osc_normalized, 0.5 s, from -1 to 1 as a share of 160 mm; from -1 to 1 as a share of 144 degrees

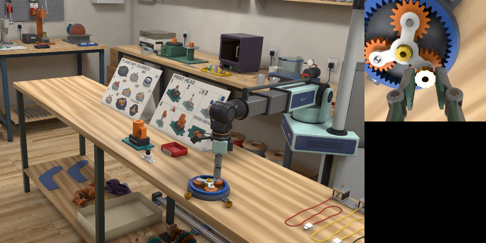R 474 564 66, 0 0 -100, 1 -100 0, 24. Base. Camera 503 1917 707, 8 -94 -32, -99 -10 5

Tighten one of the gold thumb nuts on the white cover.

[0.000, -0.002, -0.001, 0.000, 0.000, -0.431, 0.99, 0.000, 0.000, 0.000]
